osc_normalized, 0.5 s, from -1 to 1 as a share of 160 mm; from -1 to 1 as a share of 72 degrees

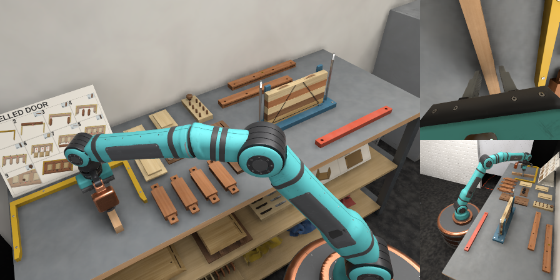R 541 771 33, 0 0 -100, 18 -98 0, 40. Base. Camera -309 616 915, 72 -22 -66, -35 -93 -8

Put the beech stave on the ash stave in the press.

[0.002, -0.001, -0.046, 0.000, 0.000, 0.000, 0.28, 0.000, 0.000, 0.000]
